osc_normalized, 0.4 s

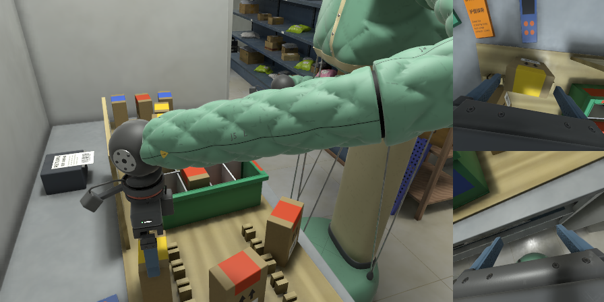R 382 -97 37, 57 0 -82, 0 -100 0, 110. L 734 561 142, 0 0 -100, 6 -100 0, 109. Base. Camera 681 1011 597, -16 -85 -50, -98 17 2

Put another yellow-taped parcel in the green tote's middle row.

[0.002, 0.001, -0.001, 0.000, 0.000, 0.000, -1.00, 0.002, 0.000, -0.110, 0.000, 0.000, 0.000, -0.98, 0.000, 0.000, 0.000]
